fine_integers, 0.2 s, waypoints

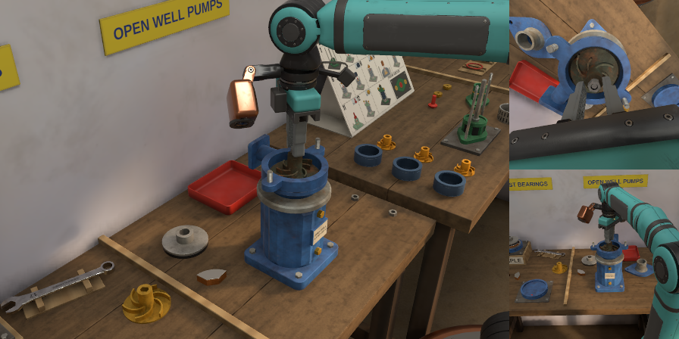R 524 -48 1010, 0 0 -100, -52 86 0, 26. Camera 348 779 1480, 25 -81 -53, -96 -29 -1
52402,-4832,101042,8413,-30255,11,2600

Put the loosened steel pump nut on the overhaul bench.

52402,-4771,101033,-937,-31376,3,2600
